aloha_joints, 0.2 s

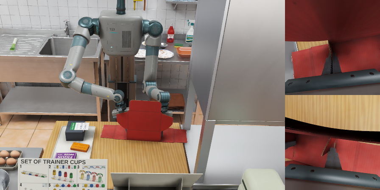R joints 59 15 -96 93 49 -63 91, 555 65 25, 19 26 -95, -7 -96 -27, 0. L joints 11 -4 13 104 -1 -98 -19, 571 282 18, 29 -3 -96, -12 -99 0, 3. Torso joints 928. Base. Camera 2089 94 1264, -85 3 -53, 2 100 3
[0.188, -0.074, 0.219, 1.822, -0.015, -1.704, -0.339, 0.02, 1.029, 0.266, -1.667, 1.617, 0.850, -1.094, 1.593, 0.00, 0.928, 0.000, 0.000, 0.000]

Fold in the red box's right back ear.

[0.181, -0.069, 0.220, 1.800, -0.003, -1.684, -0.352, 0.02, 1.029, 0.370, -1.679, 1.748, 0.796, -1.129, 1.632, 0.00, 0.927, 0.000, 0.000, 0.000]
